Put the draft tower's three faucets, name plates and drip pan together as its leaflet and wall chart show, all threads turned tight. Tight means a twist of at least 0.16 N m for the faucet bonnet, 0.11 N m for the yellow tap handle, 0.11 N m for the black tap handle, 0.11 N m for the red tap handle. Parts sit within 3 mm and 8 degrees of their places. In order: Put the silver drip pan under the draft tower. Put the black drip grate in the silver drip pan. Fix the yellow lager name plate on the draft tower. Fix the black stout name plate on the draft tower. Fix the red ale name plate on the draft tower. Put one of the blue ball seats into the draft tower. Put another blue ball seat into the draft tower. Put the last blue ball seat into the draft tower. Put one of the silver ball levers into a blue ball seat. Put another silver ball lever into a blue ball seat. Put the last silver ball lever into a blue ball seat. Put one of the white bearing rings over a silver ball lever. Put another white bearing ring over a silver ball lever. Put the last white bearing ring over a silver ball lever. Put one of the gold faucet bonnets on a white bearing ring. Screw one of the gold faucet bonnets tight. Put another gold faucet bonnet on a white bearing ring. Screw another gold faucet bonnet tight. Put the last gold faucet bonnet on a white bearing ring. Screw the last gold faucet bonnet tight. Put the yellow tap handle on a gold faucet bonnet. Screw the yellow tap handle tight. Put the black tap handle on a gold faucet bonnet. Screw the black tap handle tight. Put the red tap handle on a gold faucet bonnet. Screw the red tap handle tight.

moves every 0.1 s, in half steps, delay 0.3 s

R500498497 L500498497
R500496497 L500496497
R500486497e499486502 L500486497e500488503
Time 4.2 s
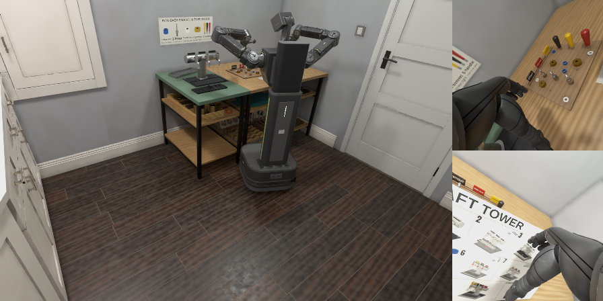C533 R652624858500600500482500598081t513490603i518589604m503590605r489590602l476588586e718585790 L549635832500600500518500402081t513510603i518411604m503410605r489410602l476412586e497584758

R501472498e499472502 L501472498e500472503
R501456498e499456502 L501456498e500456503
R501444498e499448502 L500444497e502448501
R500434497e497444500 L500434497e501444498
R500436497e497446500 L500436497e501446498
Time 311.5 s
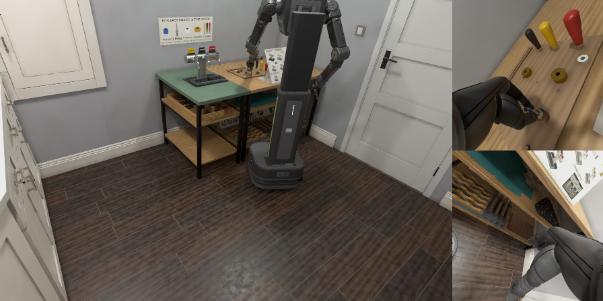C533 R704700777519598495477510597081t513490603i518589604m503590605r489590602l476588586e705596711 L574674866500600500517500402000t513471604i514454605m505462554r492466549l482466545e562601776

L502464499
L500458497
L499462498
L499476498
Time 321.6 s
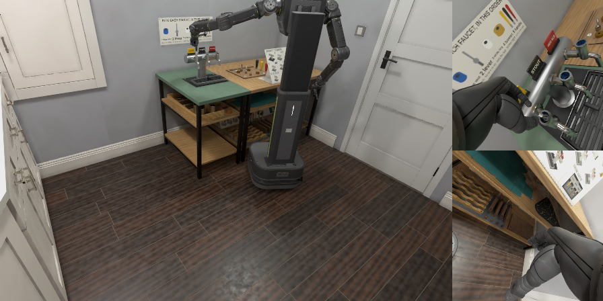C533 R703699776519598495477510597081t513490603i518589604m503590605r489590602l476588586e705596711 L452621803500600500517500401010t513477604i513444606m505464562r491466555l482467550e506559732

L600512567500488500500
L606518572500490500500
L609520573502490499500
L608522571502490499500
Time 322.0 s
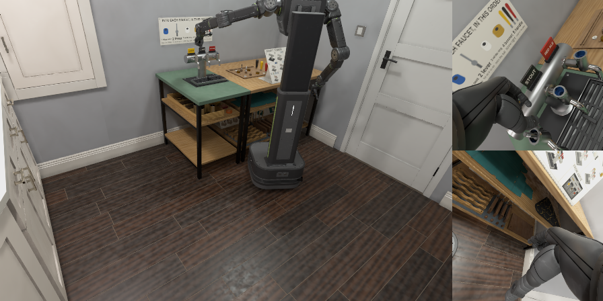C533 R703699776519598495477510597081t513490603i518589604m503590605r489590602l476588586e705596711 L462621811499600499524500403010t513477604i513444606m505464562r491466555l482467550e505555729

L608524571502488499500
L608526571502488499500
L607530574503486500500
L604534574503486500500
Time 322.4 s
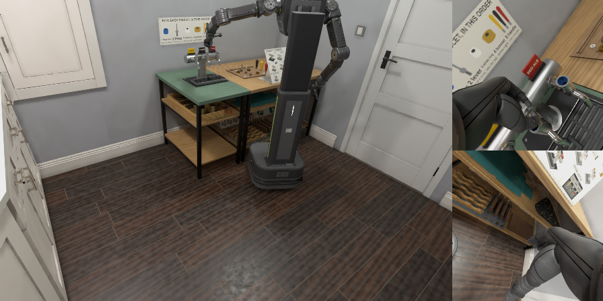C533 R703699777519598495477510597081t513490603i518589604m503590605r489590602l476588586e705596711 L480625823500600499530499405010t513477604i513444606m505464562r491466555l482467550e504552734

L604540574503486500500
L602544570501486502500
L600546567501486502500
L593548562501486502500
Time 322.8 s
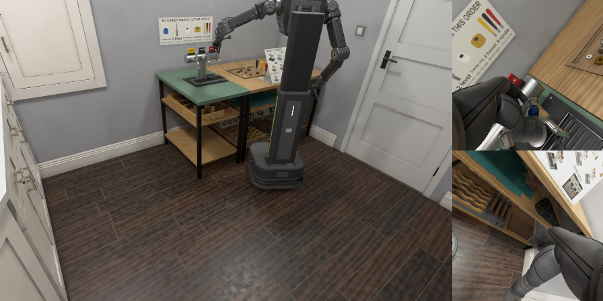C533 R703699776519598495477510597081t513490603i518589604m503590605r490590602l476588586e705596711 L498631835500600500538500407010t513477604i513444606m505464562r491466555l482467550e509568740

L583546555502488499500
L573544545502488499500
L559538538500490500500
L548534529501492502500
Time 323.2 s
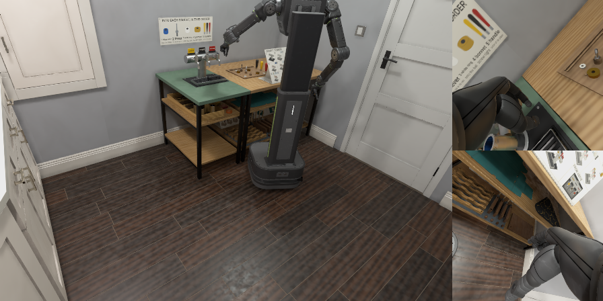C533 R703699777519598495477510597081t513490603i518589604m503590605r489590602l476588586e705596711 L514639847500600500545500411010t513477604i513444606m505464562r491466555l482467550e520583750

L532520518
hold
L506502501
L502500499500500500500
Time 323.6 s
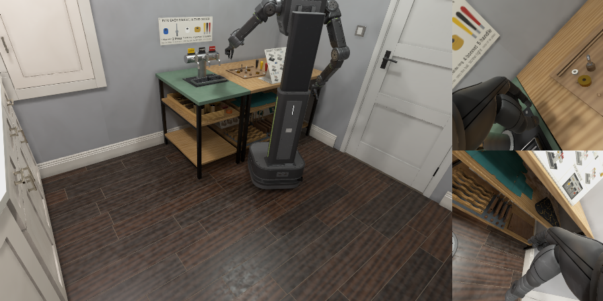C533 R704700777519598495477510597081t513490603i518589604m503590605r489590602l476588586e705596711 L523646854500600500550500414010t513477604i513444606m505464562r491466555l482467550e529590758

hold
hold
B502497495
B507489481
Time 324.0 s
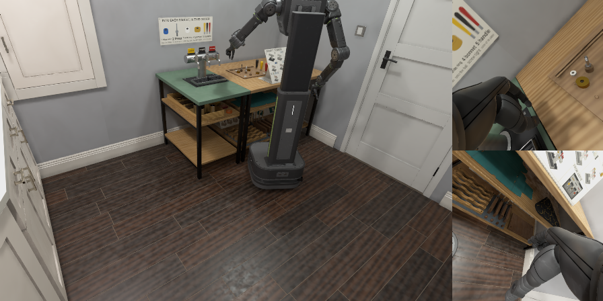C533 R704700777519598495477510597081t513490603i518589604m503590605r489590602l476588586e705596711 L524647854500600500551500414010t513477604i513444606m505464562r491466555l482467550e531592759

B513478464
B517471452
B518469450
B516474458
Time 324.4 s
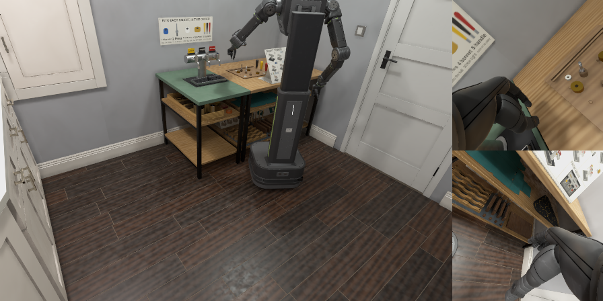C533 R707699775519598494481509598081t513490603i518589604m503590605r490590602l476588586e707596711 L531647860500600500547500412010t513477604i513444606m505464562r491466555l482467550e533592763

B510485474
hold
hold
hold
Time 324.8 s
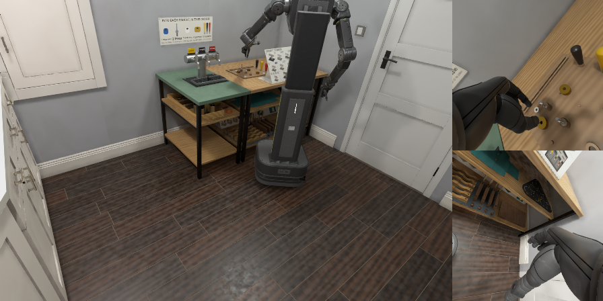C533 R726700774517598491494510599081t513490603i518589604m503590605r489590602l476588586e715596709 L564647882499600500535500406010t513477604i513444606m505464562r491466555l482467550e551592785

hold
hold
hold
hold
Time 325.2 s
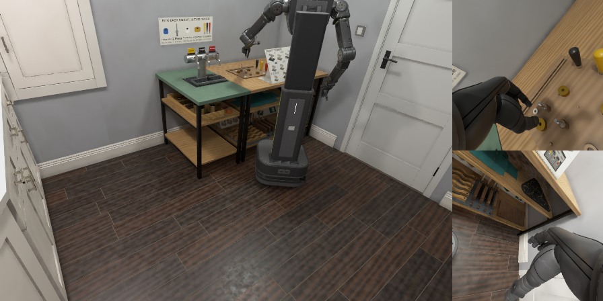C533 R725699773518598492495510599081t513490603i518589604m503590605r490590602l476588586e716596708 L562647881500600500535500406010t513477604i513444606m505464562r491466555l482467550e553592787

hold
hold
hold
hold
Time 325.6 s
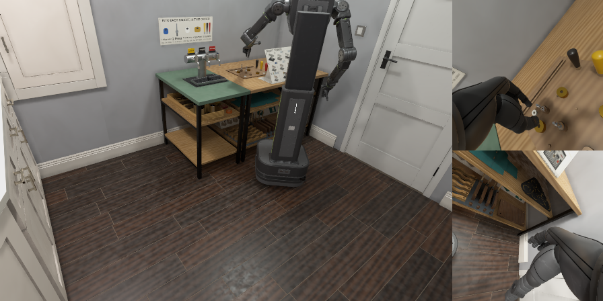C533 R726700773518598491495510599081t513490603i518589604m503590605r489590602l476588586e716596708 L563647882500600500535500406010t513477604i513444606m505464562r491466555l482467550e553592787

hold
L503522497500504500500
L504548496500506500500
L504568493500510500500
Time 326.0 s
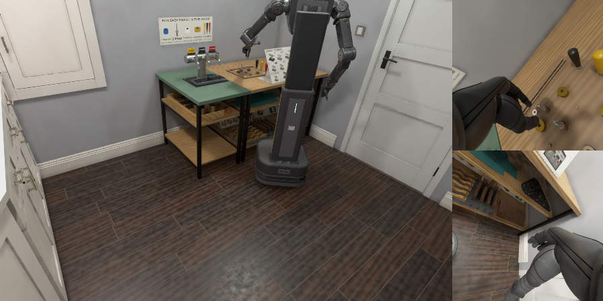C533 R726700773518598491495510599081t513490603i518589604m503590605r489590602l476588586e716596708 L563647881500600500535500406010t513477604i513444606m505464562r491466555l482467550e553592787

L505572494500510500500
L504566496500510500500
L503554497500508500500
L501534496500506500500
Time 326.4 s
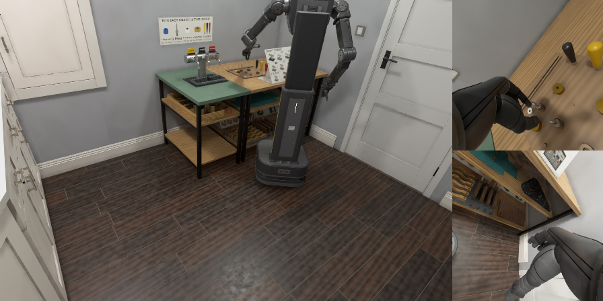C533 R726699773518598491495510599081t513490603i518589604m503590605r489590602l476588586e716596708 L563655881500600500531500405010t513477604i513444606m505464562r491466555l482467550e555593787

hold
hold
hold
hold
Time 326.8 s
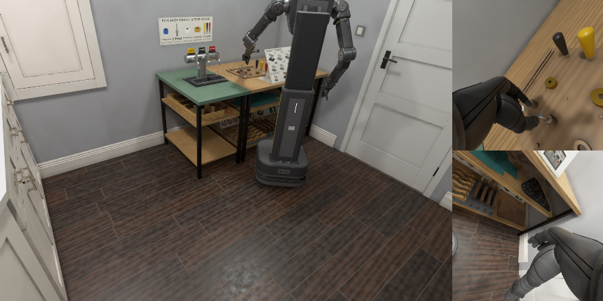C533 R726700773518598491495510599081t513490603i518589604m503590605r489590602l476588586e716596708 L564664881500600500527500404010t513477604i513444606m505464562r491466555l482467550e558594788

hold
hold
L500498500
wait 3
L499514499
L499528499501500501500
L500540497
L500542497
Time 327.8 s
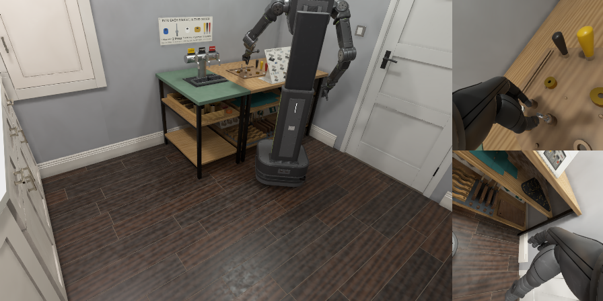C533 R726700773518598491495510599081t513490603i518589604m503590605r489590602l476588586e716596708 L564664881500600500526500404010t513477604i513444606m505464562r491466555l482467550e558594788

L500538497
L500528497
L501518499
L501510499
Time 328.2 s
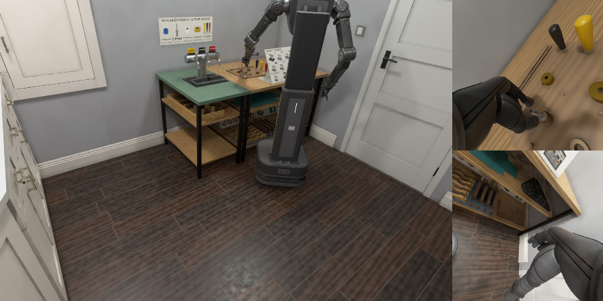C533 R726700773518598491495510599081t513490603i518589604m503590605r489590602l476588586e716596708 L564670881500600500526500404010t513477604i513444606m505464562r491466555l482467550e561596790

hold
hold
hold
Lt500497500i500504500
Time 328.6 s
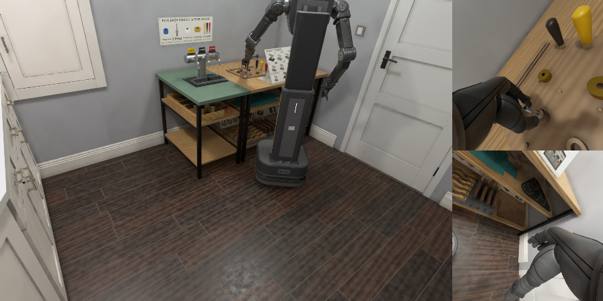C533 R726700773518598491495510599081t513490603i518589604m503590605r489590602l476588586e716596708 L563674881500600500526500404010t513477604i513444606m505464562r491466555l482467550e563596791

Lt500495500i500506500
Li500506500
Lt500496500i501507500
Lt500496500i501506500
Lt500496500i501507499
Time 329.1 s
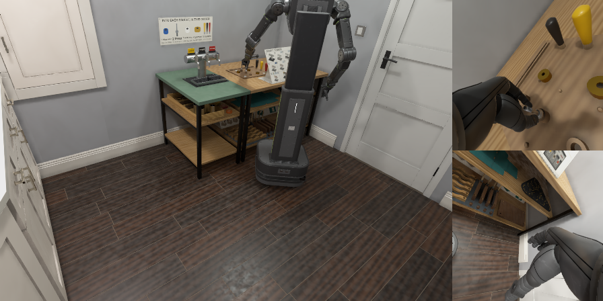C533 R726700773518598491495510599081t513490603i518589604m503590605r489590602l476588586e716596708 L563674881499600500526500404004t513473604i513449606m505464562r491466555l482467550e563596791

Lt500499500i500503499
Lt500495498i501507497m500500499r500500499l500500499
Lt501492497i502509497m500500497r500500497l501500498
hold
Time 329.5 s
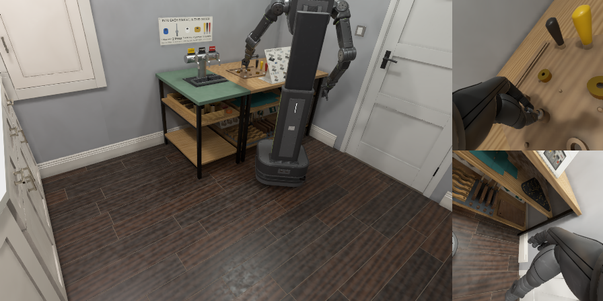C533 R726700773518598491495510599081t513490603i518589604m503590605r490590602l476588586e716596708 L563674881499600500526500404000t513471605i513454606m505464562r491466555l482467550e563596791

L501500499t501492498m500500497l501500498
Lm500500497r500500498l500500498
Lr500500498
Lm500500497r500500498l500500498
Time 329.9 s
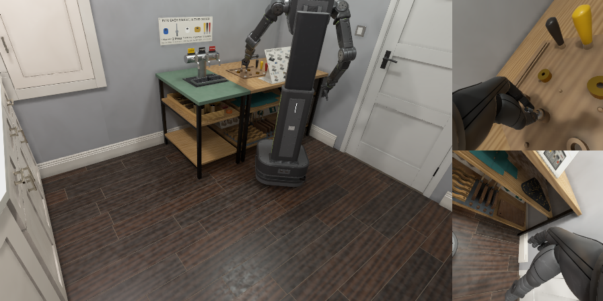C533 R726700773518598491495510599081t513490603i518589604m503590605r489590602l476588586e716596708 L563674881499600500526500404000t513471604i514454606m505464559r492466553l482467548e563596791

hold
Lr500499498l501499498
L500498497m500499499
L500494497
L500486497
L500476500t502492498r500499499l499499499
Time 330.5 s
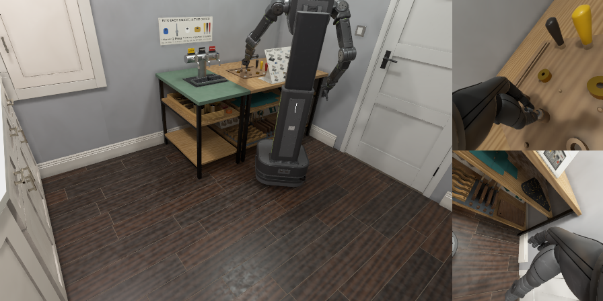C533 R726700773518598491495510599081t513490603i518589604m503590605r489590602l476588586e716596708 L563674881499600500526500404000t513470604i514454606m505463555r492466550l482467545e564596791

L500468500
L501460499
L500458497t501495498i500506498l500500501
L500468497i500505498m500500501r500500501
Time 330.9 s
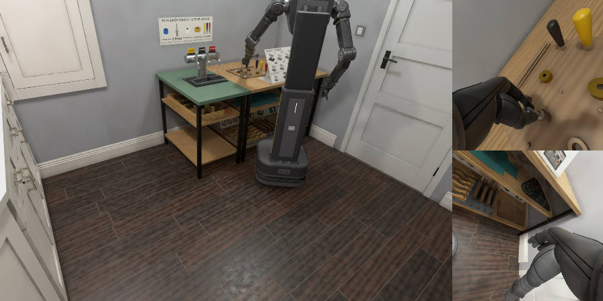C533 R726700773518598491495510599081t513490603i518589604m503590605r489590602l476588586e716596708 L563671881499600500526500404000t513470605i514454606m505463555r492465549l482466544e562596790

Lm500501502l501501502
Lr500501502
Lt501495499
hold
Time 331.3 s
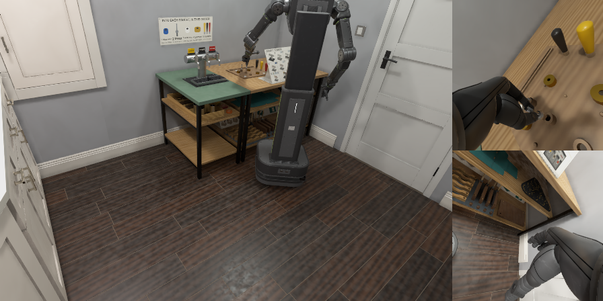C533 R726700773518598491495510599081t513490603i518589604m503590605r489590602l476588586e716596708 L563666880499600500526500404000t513471604i514454606m505463556r492464549l482466545e559595788

hold
L482482487
L462464473501500499500
L437444456
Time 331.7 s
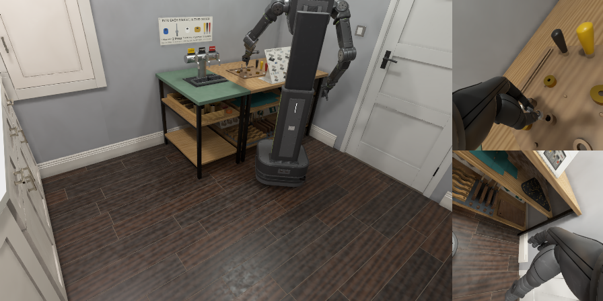C533 R726700773518598491495510599081t513490603i518589604m503590605r489590602l476588586e716596708 L563666880499600500526500404000t513471604i514454606m505463556r492465551l482466546e559595788

L422430446e410452442
L412420439
L406416436t501494498i501506498
L405416435i501507498
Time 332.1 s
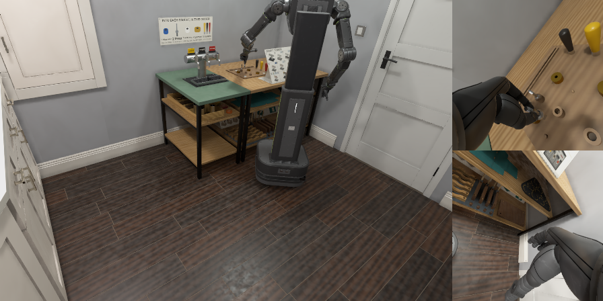C533 R726700773518598491495510599081t513490603i518589604m503590605r490590602l476588586e716596708 L557660876500600501527501404000t513471604i514454606m505463556r492465551l482466546e553593784

L403416434t501493498i501508498r500500499
L403416434500500497500t500492498i501509497m500499499l500499499
L405418435m500499498r500499498
L411422438l500499499
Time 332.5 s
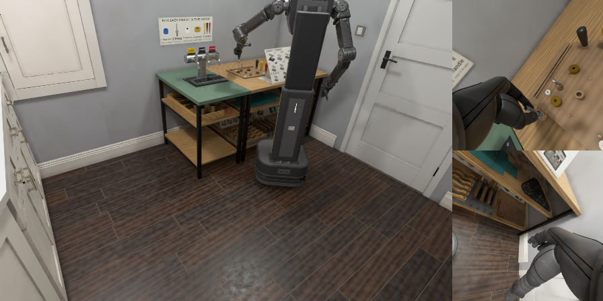C533 R725699773518598491495510599081t513490603i518589604m503590605r489590602l476588586e716596708 L541646865500600501527501404000t513470604i514454606m505463556r492465551l482466546e537581773

L421430444l500500499e455370472
L427434450e477420454
L421430447e497482427
L408426438500500500500e513528406
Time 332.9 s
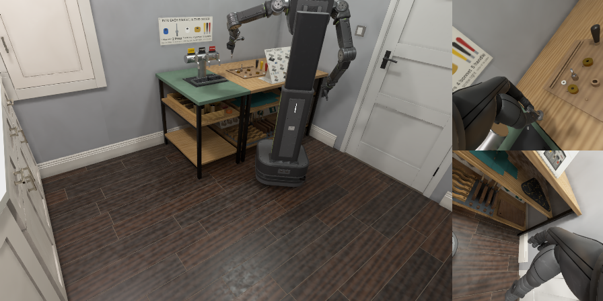C533 R725699773518598491495510599081t513490603i518589604m503590605r489590602l476588586e716596708 L524633854501600502527501404000t513470605i514455606m505462555r492464549l482465545e524560764

L395424428e524552405
L390428424e532560418
L390436422501500499500e527546441
L392448423
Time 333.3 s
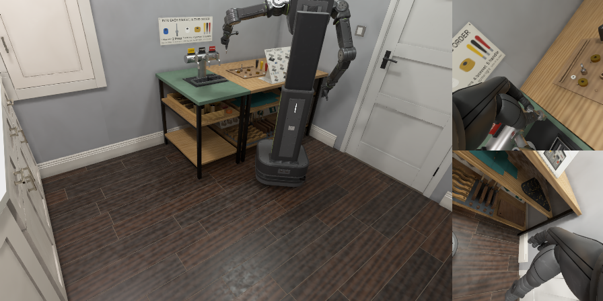C533 R726699773518598491495510599081t513490603i518589604m503590605r489590602l476588586e716596708 L511621845502600502526501404000t513470605i514455606m505462555r492464549l482466544e522553753

L390464422
L393482424500498500500
L399496430
L415512442500498500500
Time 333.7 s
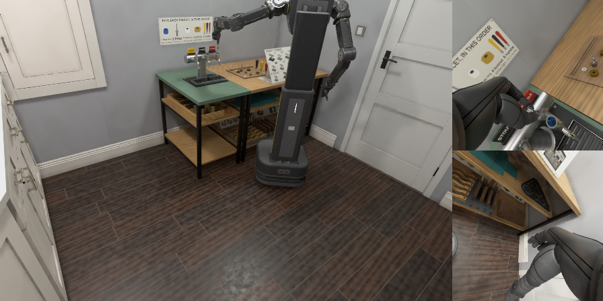C533 R725699773518598491495510599081t513490603i518589604m503590605r489590602l476588586e716596708 L490610831503600503526502403000t513470605i514455606m505462555r492464549l482466544e526561741

L439528458
L465540473
L485542487
L497534494
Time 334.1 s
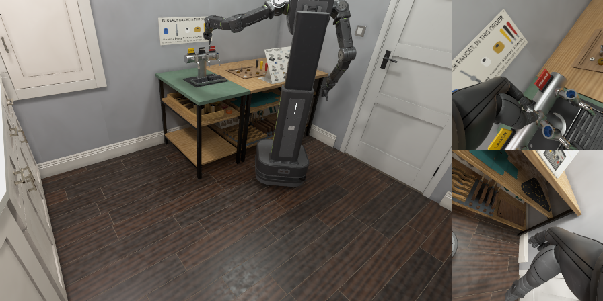C533 R725699773518598491495510599081t513490603i518589604m503590605r489590602l476588586e716596708 L476611821503600503527502404000t513470605i514455606m505462555r492464549l482466544e527562741

Lt502493498i501506498
L501508499t502495499i501504499
Lt501495498m500500501r500501501l500500501
Li501505498m500501502
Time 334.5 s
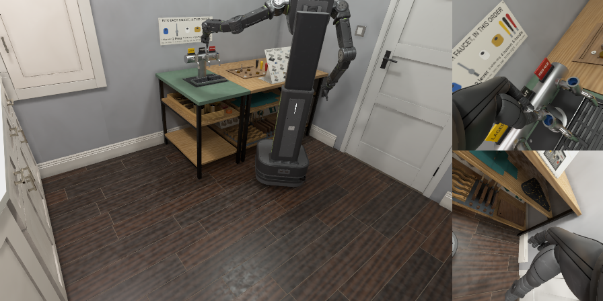C533 R725699773518598491495510599081t513490603i518589604m503590605r490590602l476588586e716596708 L473618819503600503527502404000t513470605i514454606m505462555r492464549l482466544e527565743

L501498501i501506498r500501502l501500502
hold
L503508500504500501500
L504518498508502500500
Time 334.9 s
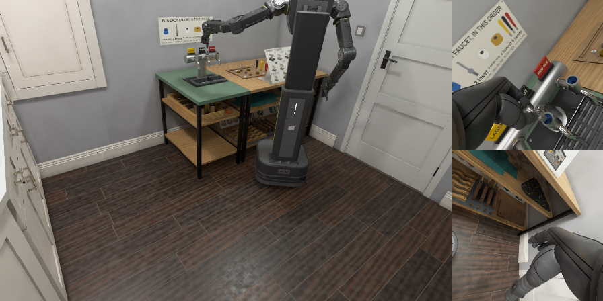C533 R725699773518598491495510599081t513490603i518589604m503590605r489590602l476588586e716596708 L473618819503600503527502404000t513470604i514454606m505463556r492465549l482466545e527565743

L506526497
L504528498
L504522501
L503516500
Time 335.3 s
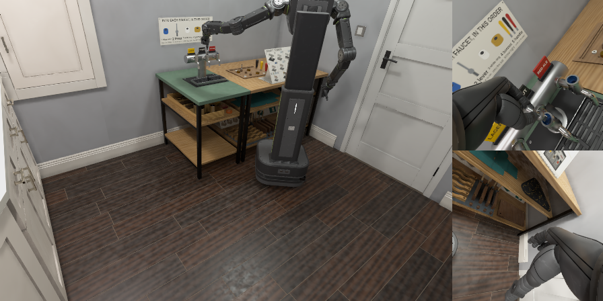C533 R725699773518598491495510599081t513490603i518589604m503590605r490590602l476588586e716596708 L473620819503600505527504404000t513470604i514454606m505463557r492466551l482466546e528566743

L503510500
L503508500
L503506500
L503506500
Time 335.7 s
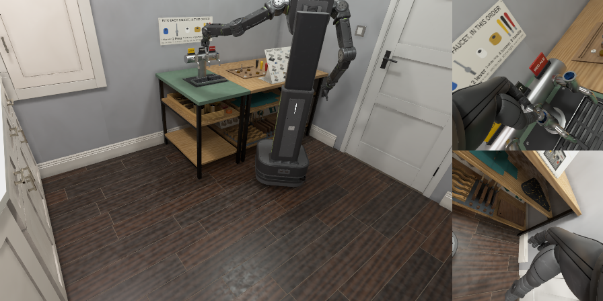C533 R725699773518598491495510599081t513490603i518589604m503590605r489590602l476588586e716596708 L473624819503600506526505404000t513470604i514454606m505463557r492466551l482466546e529568744

L503504500
hold
hold
hold
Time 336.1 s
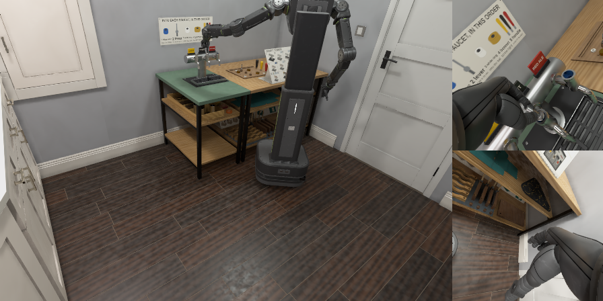C533 R725699773518598491495510599081t513490603i518589604m503590605r489590602l476588586e716596708 L473625819503600506526505404000t513470604i514454606m505463557r492466551l482466546e529569744

hold
hold
Le497494497
L504498501
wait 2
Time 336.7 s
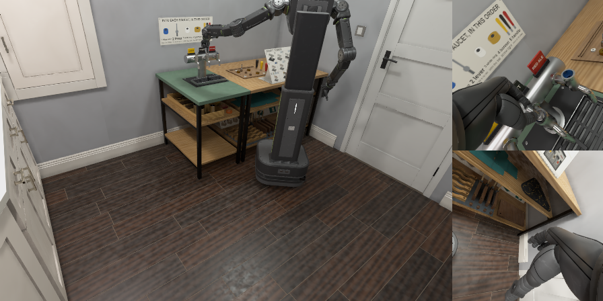C533 R725699773518598491495510599081t513490603i518589604m503590605r489590602l476588586e716596708 L473626819503600506526505404000t513470604i514454606m505463557r492466551l482466546e529569744

hold
L501502501497500503500
L501508501493502505500
L503512503490502505500
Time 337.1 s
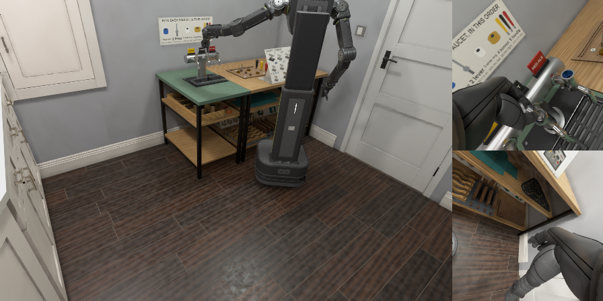C533 R725699773518598491495510599081t513490603i518589604m503590605r489590602l476588586e716596708 L473626819503600506526505404000t513470604i514454606m505463557r492466551l482466546e529569744

L503512503490500505500
L504510501
L503508500
L503506500
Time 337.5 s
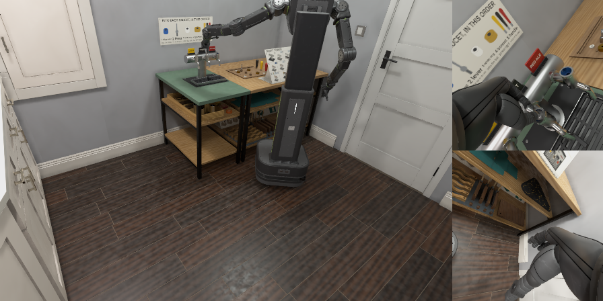C533 R725699773518598491495510599081t513490603i518589604m503590605r489590602l476588586e716596708 L473627819501600503525502403000t513470604i514454606m505463557r492466551l482466546e529568745

L503506500
hold
hold
hold
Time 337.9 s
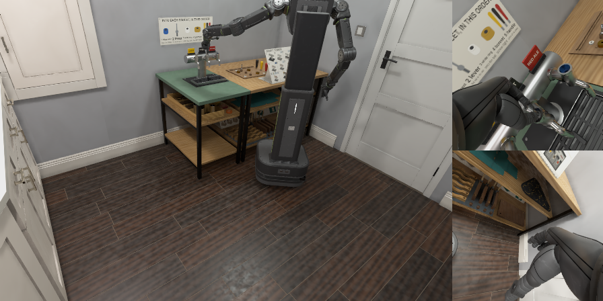C533 R725699773518598491495510599081t513490603i518589604m503590605r489590602l476588586e716596708 L473629819500600501526501403000t513470604i514454606m505463557r492466551l482466546e528568745

hold
Lt500497499i500505498
Lt500499500i500502500
Lt500501500i500499500
